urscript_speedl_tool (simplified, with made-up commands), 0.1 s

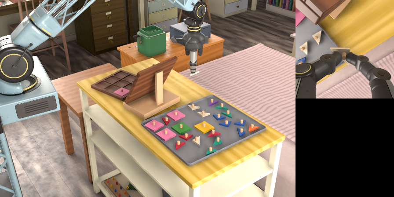R 182 813 1648, 0 100 0, 12 0 99, 6, tips 0 -17 176, 30 126 156, 0 12 179, -30 126 156. Base. Camera 983, -2 51 86, 100 4 0

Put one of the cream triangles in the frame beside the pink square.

speedl(in_tool([0.115, 0.200, 0.035, -0.02, -0.02, 0.71]), a=5)
rq_move(255)
set_thumb([0.000, 0.000, 0.000])
set_index([0.000, 0.000, 0.000])
set_middle([0.000, 0.000, 0.000])
set_ring([0.000, 0.000, 0.000])
set_base([0.000, 0.000, 0.00])
